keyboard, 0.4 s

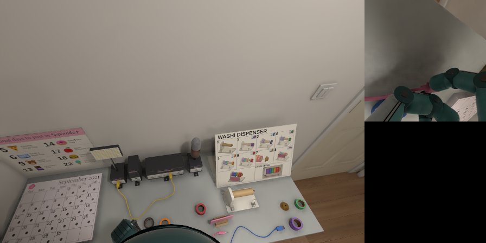R -252 900 111, -53 85 -7, -84 -53 -10, 23, tips 0 30 106, 13 8 135, -13 7 135. Base. Camera 913, 0 74 68, 100 0 0

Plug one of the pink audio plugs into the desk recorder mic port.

> d9 r58 w21 e9 j1 x15
